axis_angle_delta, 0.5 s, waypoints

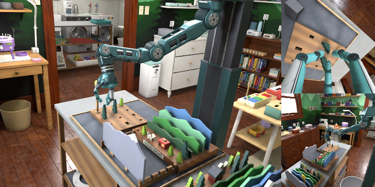R 628 -104 137, 1 -20 -98, 2 -98 20, 27, tips 0 -21 152, 19 11 152, -19 11 152. Base. Camera 1149 875 645, -56 -74 -39, -81 58 6

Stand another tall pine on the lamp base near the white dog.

position: 0.0 0.0 -1.8; rotation: -0.02 -0.05 -1.00 0.8; gripper: 2.6; thumb: 0.0 0.0 -0.1; index: -0.1 0.0 0.0; middle: -0.1 0.0 0.0
base: 0.0 0.0 0.0
